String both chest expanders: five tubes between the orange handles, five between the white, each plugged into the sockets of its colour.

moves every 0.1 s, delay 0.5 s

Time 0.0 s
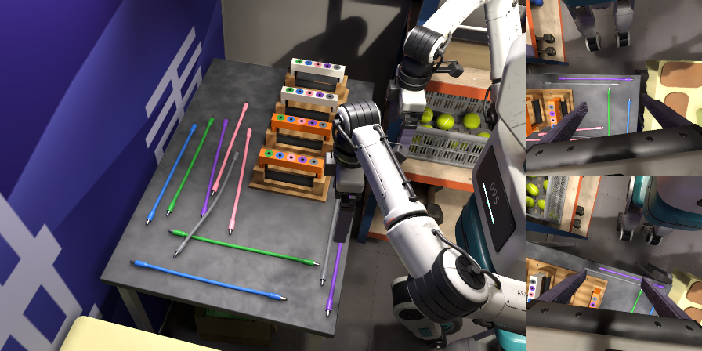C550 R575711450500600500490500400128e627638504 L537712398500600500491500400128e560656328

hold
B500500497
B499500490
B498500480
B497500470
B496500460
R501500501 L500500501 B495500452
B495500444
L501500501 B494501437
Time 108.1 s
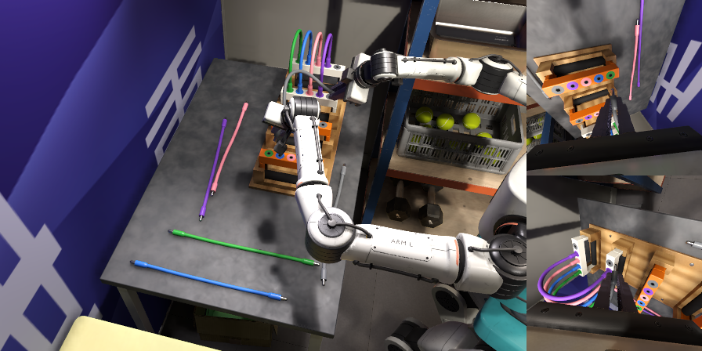C550 R557740525470578554473548416014e653701494 L513737485485580558407468519012e530692372

hold
R500499500500499500500
R500500500
hold
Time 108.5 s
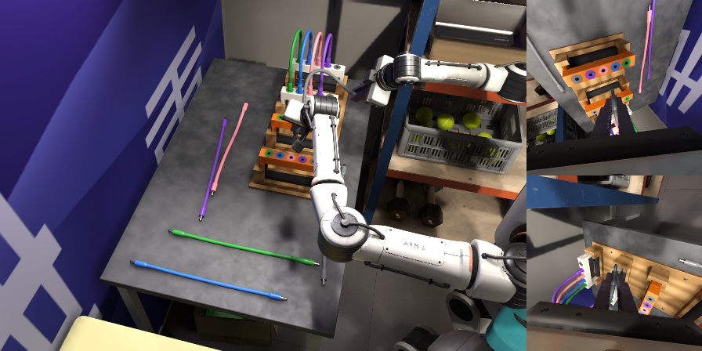C550 R565740525472579555470548417014e658701491 L520737486487580559408469522012e533692371

hold
hold
hold
hold
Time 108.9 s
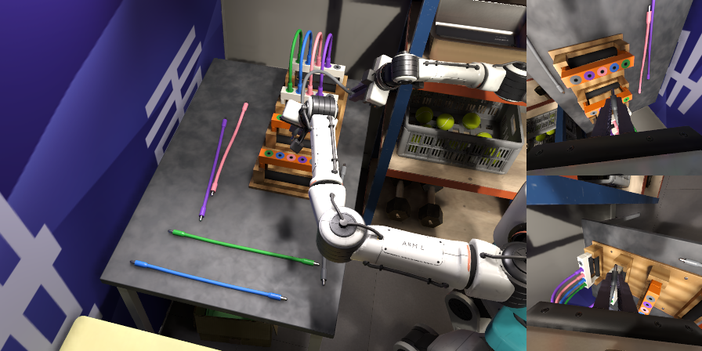C550 R565740525472579555471548417014e658701491 L520737486487580559408469522012e533692372

hold
hold
hold
R500500507501502504500 L505500508503499499500
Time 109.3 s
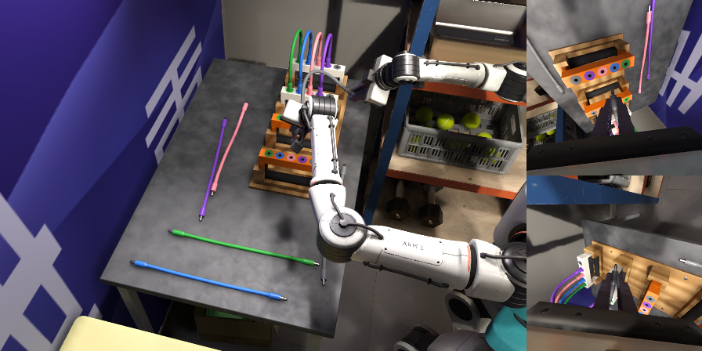C550 R565740525472579555471548417014e658701491 L520737486487580559408469522012e533692372

R500500515501505508500 L510501518506498498500
R501500523501507512500 L516502528508496497500
R500499529502509514500 L520501535510495496500
R500500531503510516500 L522501538512495495500
R500500531503510516500 L522501537513496494500
R500500531502510516500 L522502536513496494500e508511518
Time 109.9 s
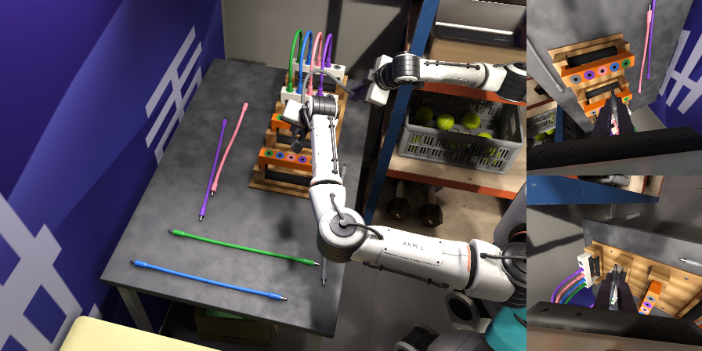C550 R565740526470577556467547418014e660702492 L522737488487578561407469520012e533694373

R498499532502510517500 L522502536512496495500
R497500533503509517500 L521502536512496494500
R495500533503509517500 L520502536513495493500
R492500535502509517500 L518502535513495493500
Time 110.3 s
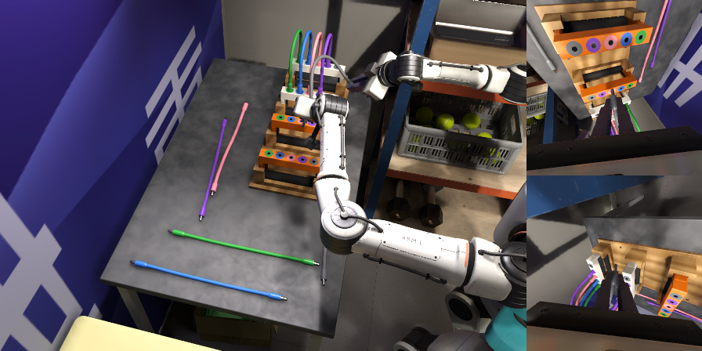C550 R565740541462567564444539427014e665707494 L532738505488567573404474508012e536699381

R490500535502508517500e490504494 L517502534513496493500
R490499535502507517500 L515502533513496493500
R491498533502507516500 L513502531512495493500
R494499525501505512500 L510502523509496495500
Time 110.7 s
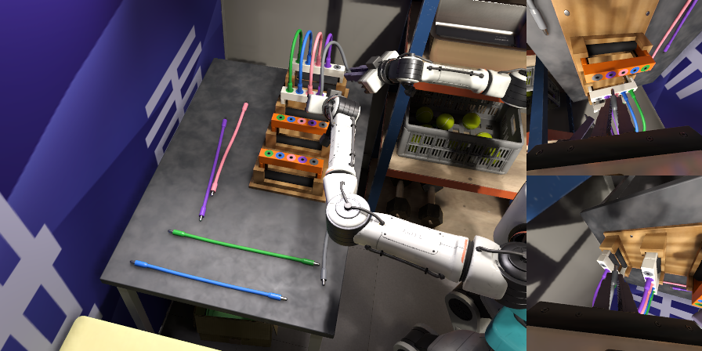C550 R564740555457554572426525437014e667712494 L541739521489554583401483498012e542705390

R496500516501503508500 L507502515507498497500
R499499508501501504500 L503501507504499498500
hold
hold
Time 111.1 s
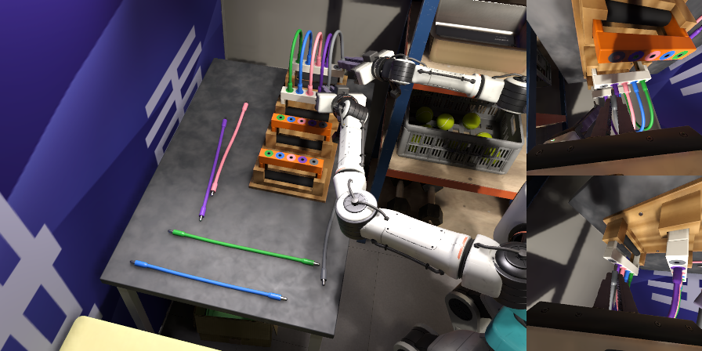C550 R561740569454542578416508446014e661713490 L547740534489541591401494490012e550714399

hold
R499500500500501500500
hold
L500499500
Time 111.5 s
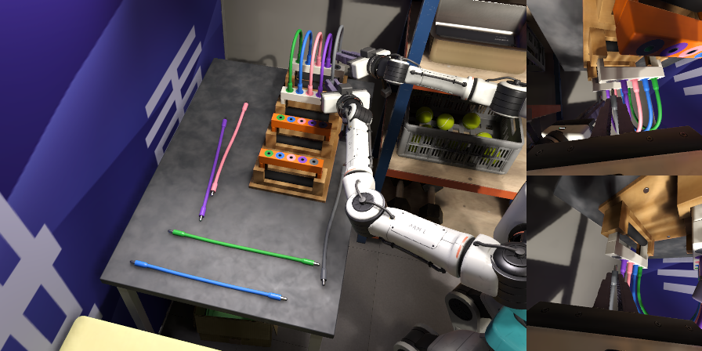C550 R559740575453537580414500449014e659714489 L550740540488534593401500487012e554718401

R501500500 L500499501
hold
L500500500
hold
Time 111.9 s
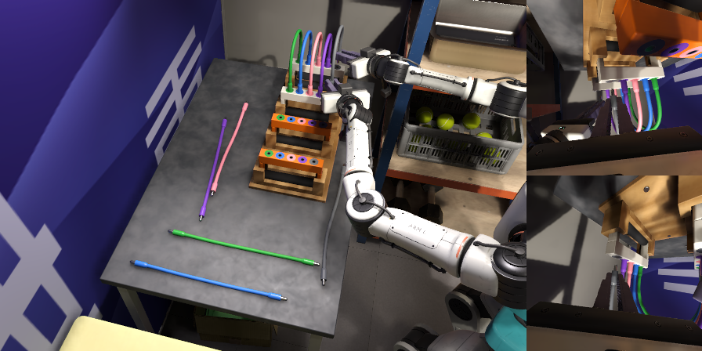C550 R559740575453537581414500450014e659714489 L550740539488534593401500487012e554717401

hold
R500502500 L500502500
R500504500 L500504500
R499508500 L501507499
R499510500 L501510499
R500510499 L500510500
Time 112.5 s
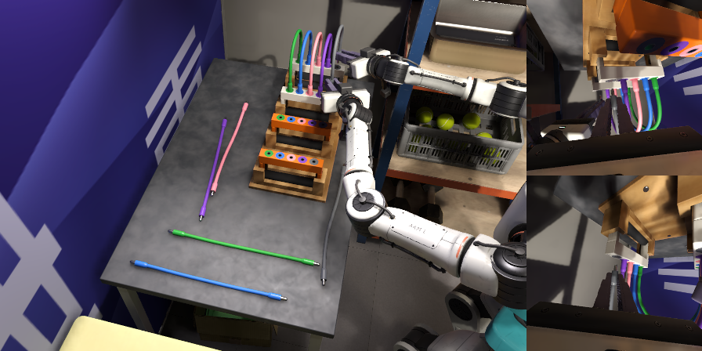C550 R559740575453537581414500450014e659714489 L550740540488534593401500487012e554717402

R500509499 L500509500
R500508500 L500508500
R500508500 L500508500
R501512501499500499500 L498513500498500500500
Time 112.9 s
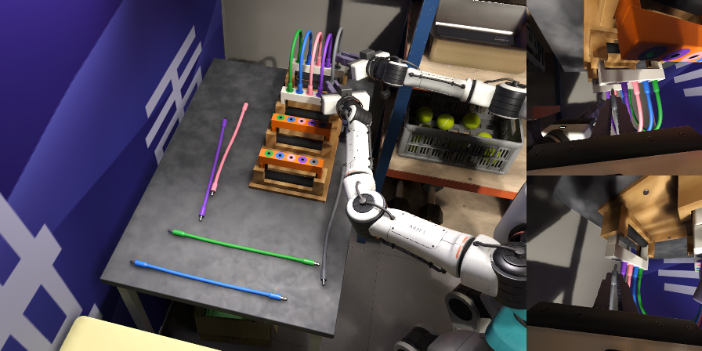C550 R559744575453537581413500450014e658715488 L550744539488534593401500487012e555719401

R502518502497501499500 L496519500497499499500
R503522503 L494525499496498499500
R503525504496501498500 L492527499495498500500
R504531505495502496500 L491533499493498500500
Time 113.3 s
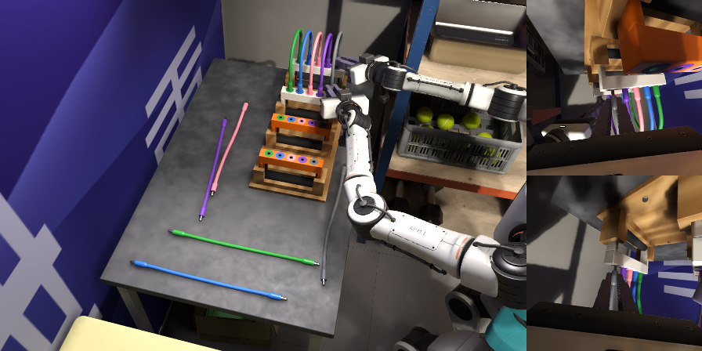C550 R559746575453536581414500450014e658716487 L550746539488533594401500487012e556721401

R505535506 L489538499492498499500
R505534506495502496500 L489539499
hold
R506531506 L490531500
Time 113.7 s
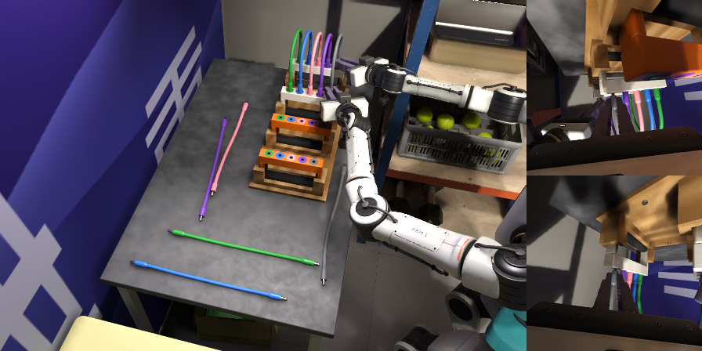C550 R559747575453535581414499450014e656716486 L550747539488533594401500487012e557721402

R506530506 L491528500493498499500
L491527500494498499500e500498502
hold
hold
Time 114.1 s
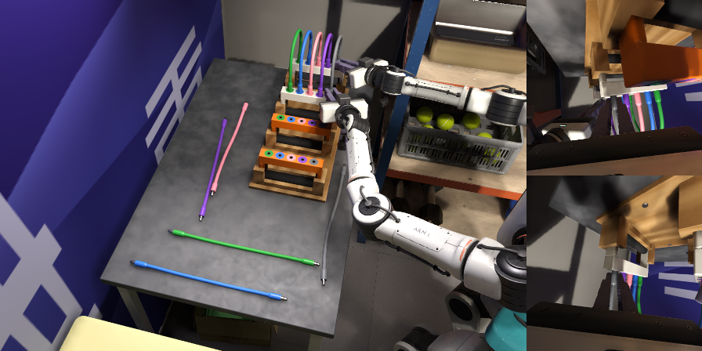C550 R559749575453535581413500450014e654716484 L550749539488533594401500487012e557721402

hold
R504523504495501497500 L493520501495498500500
R502515502496500498500 L495513501496499500500
R501508500498500498500 L497506501498499500500
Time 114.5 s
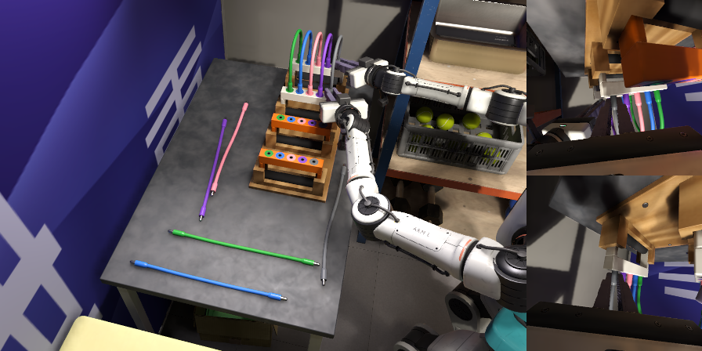C550 R559749575453535581413500450014e655716484 L550749539488533594401500487012e557721402

R499501499499500499510 L499501501499499500511
R499500499 L499499501500500500500
hold
L500499500
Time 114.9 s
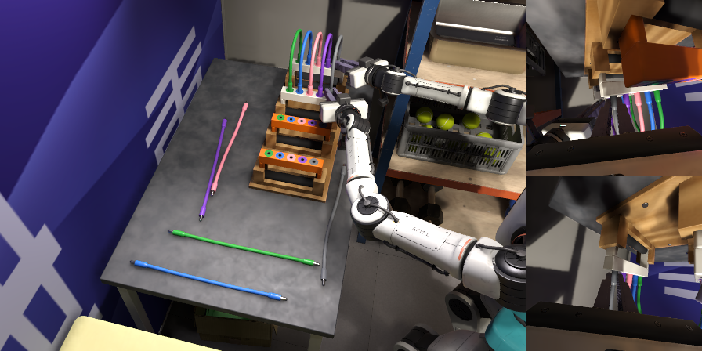C550 R559749575453535581413499450014e656717486 L550749539488534593401500487012e556721402

hold
hold
R501500500 L500501499
R503500496e508499506 L500500494
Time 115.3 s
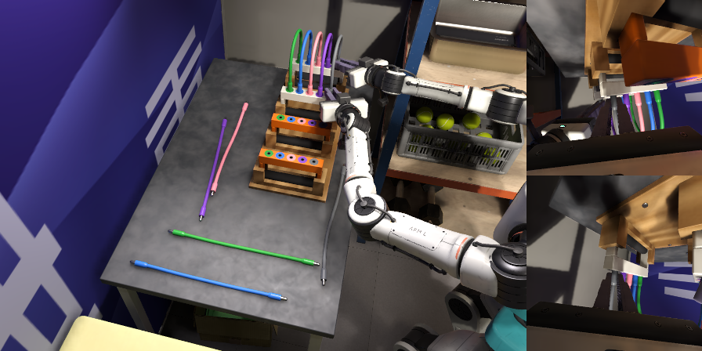C550 R559749575453536581413500450024e657717486 L550748539488534593401500487023e556721401

R507499490e516504510 L501498488
R512496482500500499500 L502496480499501499500
R515493474500499497500 L504494474498502499500
R513487471501498492500 L506494473497503499500
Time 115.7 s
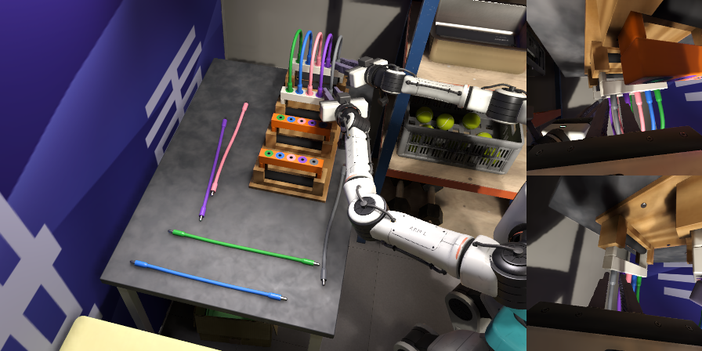C550 R559748575453537581413500450024e657717486 L550748539488534593401500487023e556721401

R509484470501496487513 L508497475495503498513
R505481475502494485500 L509499479493504497500e485485486
R502480481502493483500 L510500482492504497500e487482491
R501480486502492483500 L510500485492503497500e490483494
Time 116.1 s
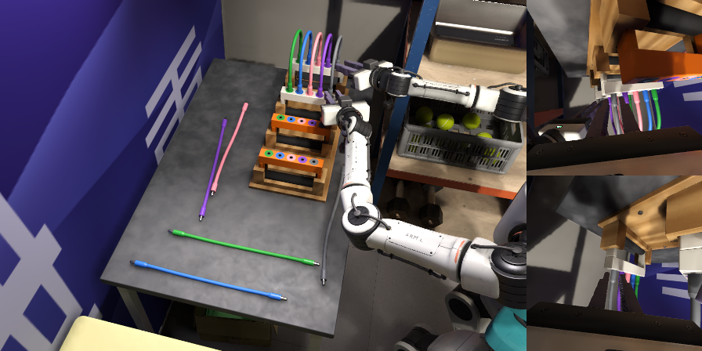C550 R564746565454538580414503449024e667720491 L551746530490536593401501489023e550723394

R500480488502491483500 L510500486492502497500
R500480492502491483500 L510499487492502497500
R498480493502490484500 L510500487491502497500
R498481494502490485500 L510499488491502497500
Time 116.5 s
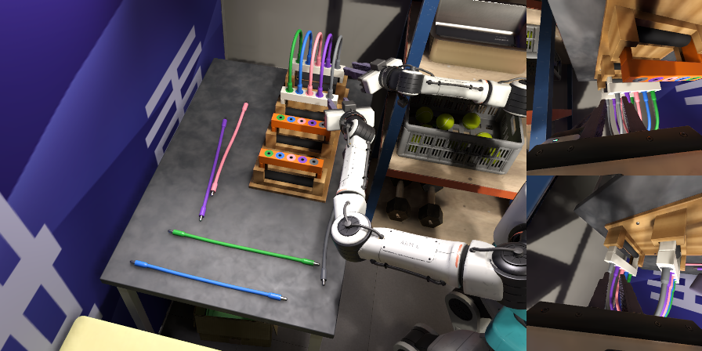C550 R566738555456546577422524442037e670715495 L555745521496545589400504494036e544718387

R499481495502489485500 L511499489491502498500
R499480495502489485500 L511500489491501498500
R499480496502489485500 L511500488491501498500
R500481496502488485500e495477499 L511499488491501498500
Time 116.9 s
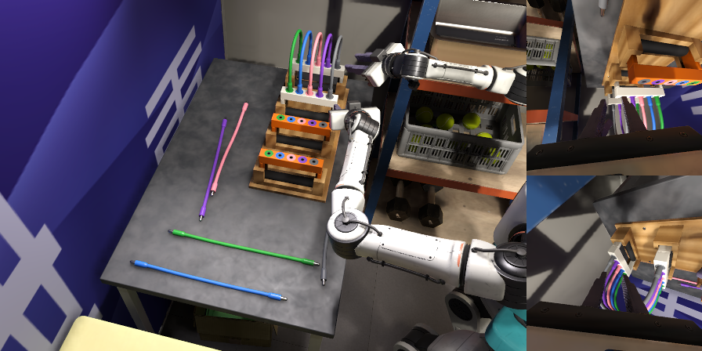C550 R566730552458553573437541434037e668706496 L559745515500555584400507495036e541712386

R500482496502488486500e496478498 L511499489491501498500e501494503
R501482497502488486500 L512499489491500498500e502490507
R502482497502488486500 L511499488491500498500e501489505
R502482497502487487500 L511499488491500498500e502488507
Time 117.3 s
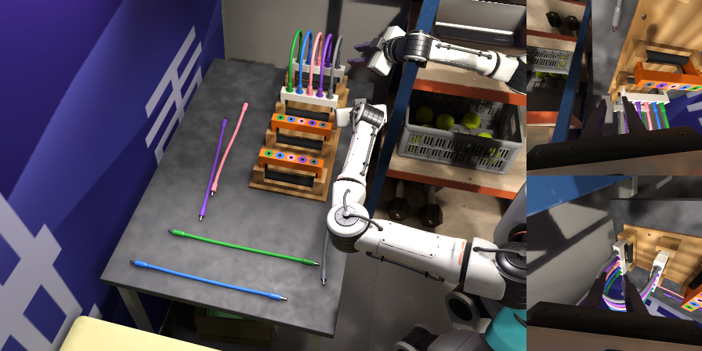C550 R566721550459561568460555427037e666697496 L563745510503565576401510496036e541708387

R502483497503487487500 L512499488491500498500
R504483497503487487500 L513499488491499498500
R504483497503487487500 L512500487491499498500
R505484497503487488500 L512499488491500499500
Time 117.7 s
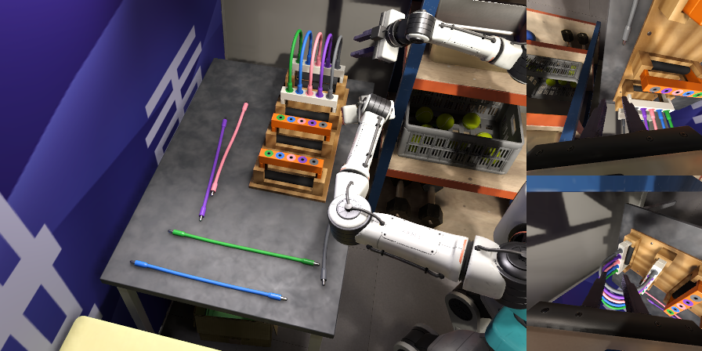C550 R566713548461568562487563423037e664688495 L568744505506575566401512495036e541704389

R504486497503487489500 L511499489492500499500
R504489498502490491500 L509499492494500499500
R503492498501493494500 L506499494496500499500
L503500497497500500500
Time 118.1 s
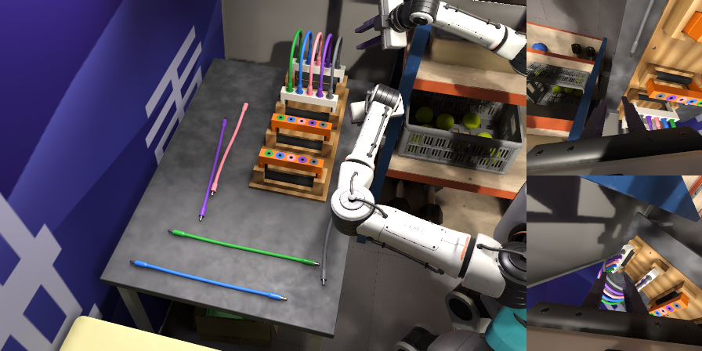C550 R568705547463573557515565426037e662681493 L573744500507583556401514492036e542700392

R501499500500499499500
hold
hold
hold
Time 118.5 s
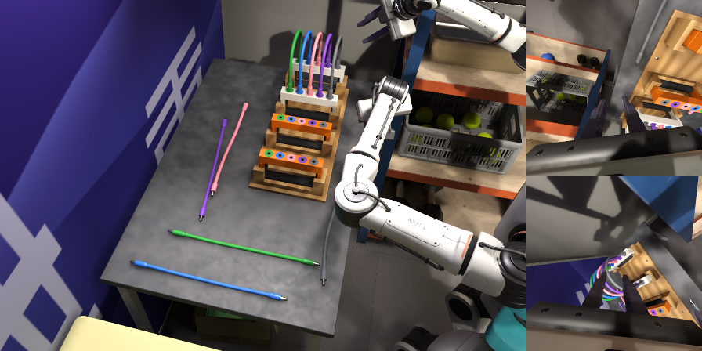C550 R569700546464576554535564432037e661677491 L577743496509587548401515491036e544698395

hold
R499500500
hold
R499500500
hold
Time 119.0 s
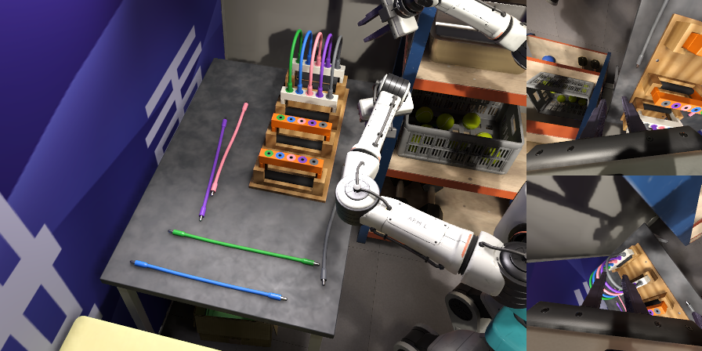C550 R569700546464577553536564432037e661676491 L578743496508588547401514491036e544697396

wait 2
B507500506
B519500517
B532501530
R497503501 L497502500 B543502540
B552502548
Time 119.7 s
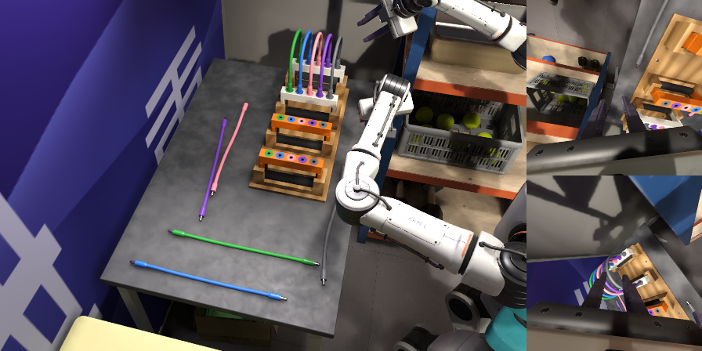C550 R569700546464577553536564432037e660676491 L578743496508588547401514491036e544697395

R498501500 B558503554
B562503557
B563503558
L499500500500499500500 B560503556
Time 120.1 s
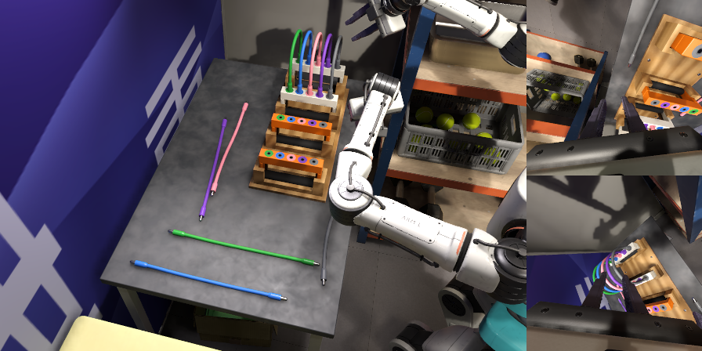C550 R552700547461577551540564434037e643676500 L564743497505588547402514485036e535697395

R500499499 B555503552
L501499499 B548502545
R501499500 B538502535
B526501524
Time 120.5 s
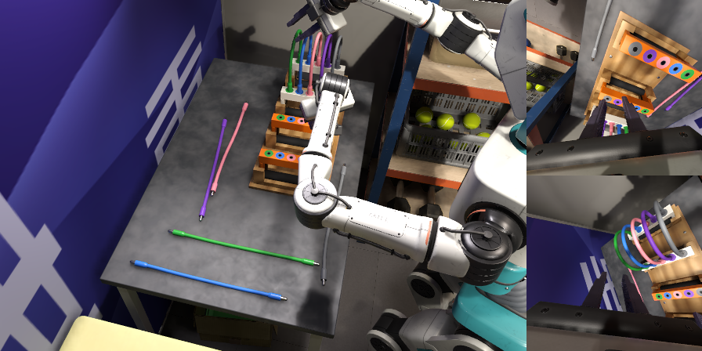C550 R508700545453577544550564442037e604676514 L528743498497588547406514469036e516697392

L502499500 B512500513
R503498501 L502499501 B502500507
B496500512
B494500526
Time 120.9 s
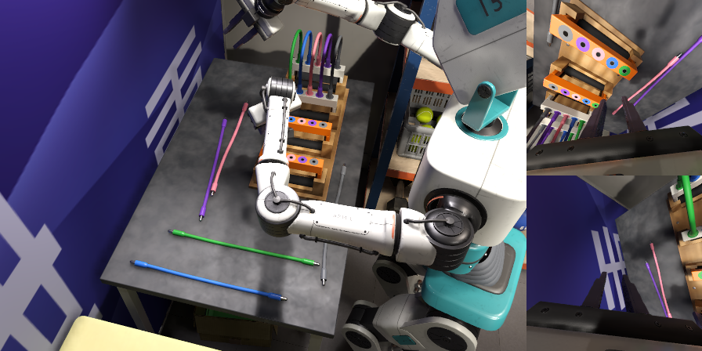C550 R465701536447577536559564451037e571676519 L493744493490588546413514453036e500697387

R498500497 B492500540
L499500498 B491499551
R500499498 B489499561
B487499568
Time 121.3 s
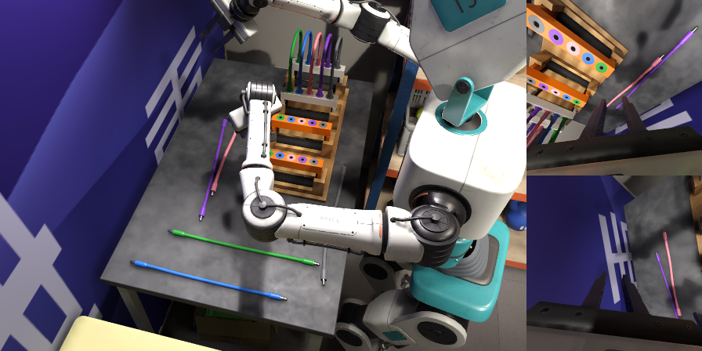C550 R460700532445577534561564453037e565676520 L488743490488588546414514450036e499697385

R500500499 L500500499 B486499572
B486499574
R500500500 B486499574
B486499571
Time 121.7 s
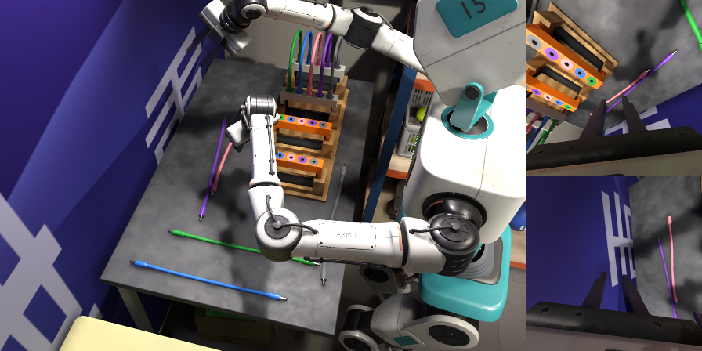C550 R450700510442577527566564461037e554676509 L483743472482588544421514440036e510697366

B487499566
B489499558
B491500549
B493500537
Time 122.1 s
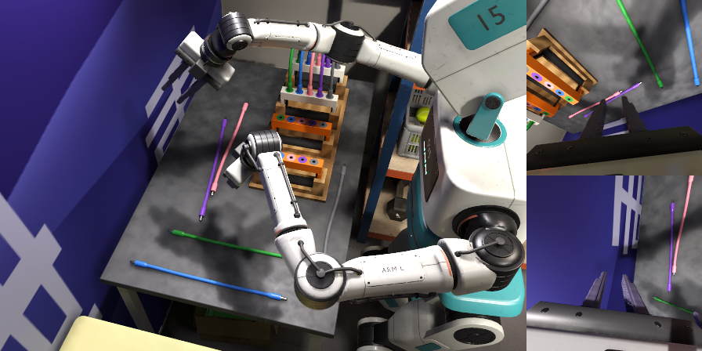C550 R439700464437577512574564478037e542676492 L481743436472588538439514422036e530698342

R500500501 L500500501 B496500524
R500500503500500500500 B498500511
L499500502500501500500
hold
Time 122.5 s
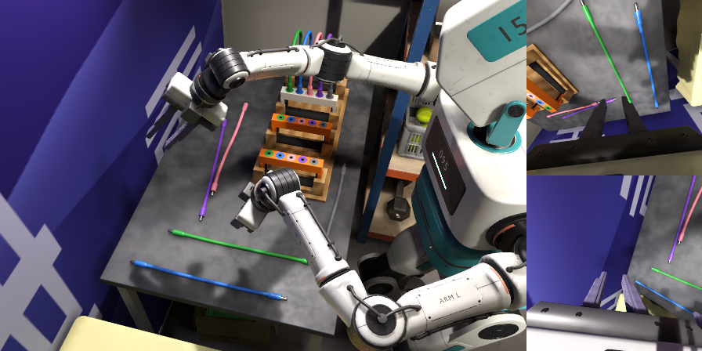C550 R438700433436577501576564491037e534676476 L484743412466588533452514413036e550698326

R500500500
hold
hold
R499507500503497499500 L504503501499500498500
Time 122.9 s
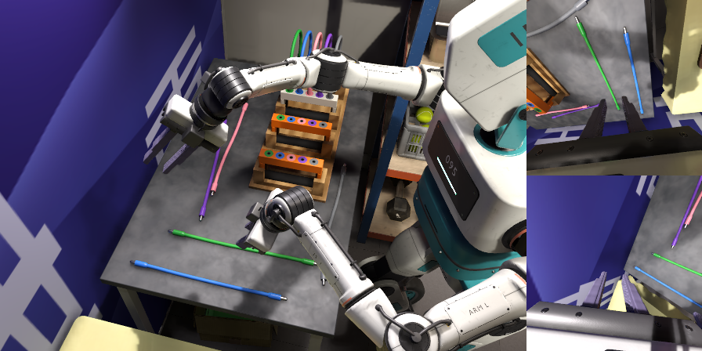C550 R439700422436577498577564495037e533676472 L486743403464588531457514411036e555698323

R499515501506494498500 L509506501498499496500
R498523502508491497500 L513509502497499494500
R497528503510488496500 L517511502496499492500
R498531503511487495500 L518513503495499491500
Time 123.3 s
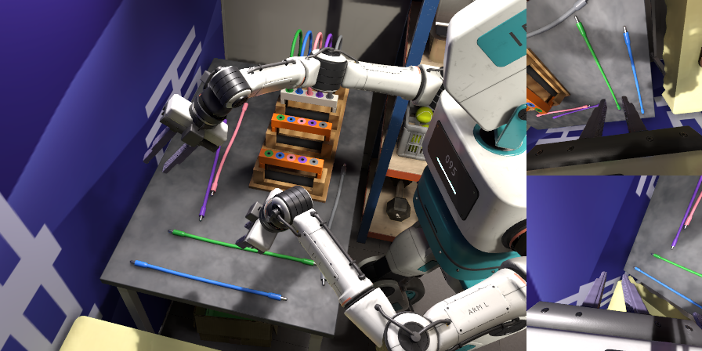C550 R439700423436577498577564495037e533676472 L486743404464588531457514411036e555698323

R498531502511487496500 L518513503495498491500
R499531502511487496500 L519512503495498491500
R499532503511487496500 L519512502495498491500
R499532503511487496500 L519513502496499491500
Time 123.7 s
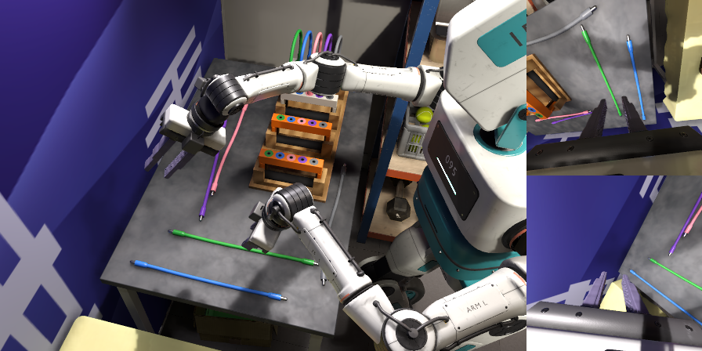C550 R438709423440580498579560513037e532680471 L492747404471592527459514410036e554698326

R500532504511487496500 L519513502496498492500
R501532504511487496500 L519513502495498492500
R501532505511487496500 L520512503495498491500
R501532504511487497500 L519512502495498491500
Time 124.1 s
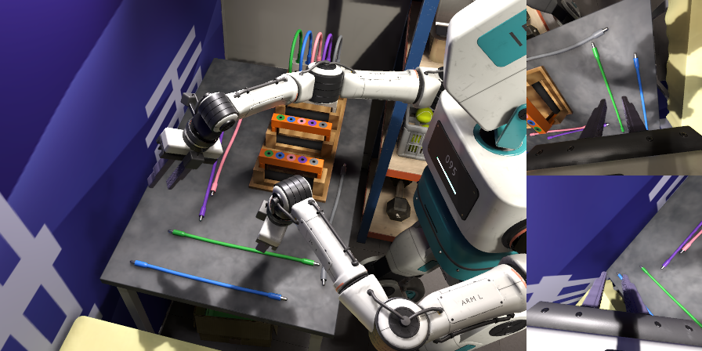C550 R437725425446584501577549541037e532685469 L501753406485597519464512408036e552698330

R501531504511486497500 L519512502495498492500
R502531505511486496500 L519512502495499492500e497500512
R502531505511487496500 L519512502494498491500
R503532505511487497500 L519511502494498491500
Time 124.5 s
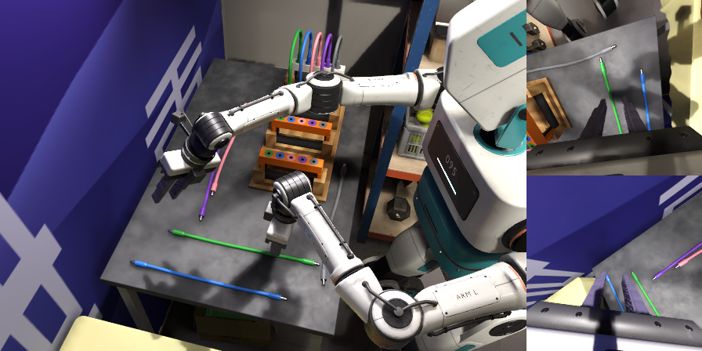C550 R437739427451587505569535563037e532690466 L509759407497599511468510406036e551699335

R503531506511487497500 L519511502495498492500
R503529505511487497500 L519510502495498492500
R503527504510488497500 L517509501495498493500
R503522504508491498500 L513506501496499494500
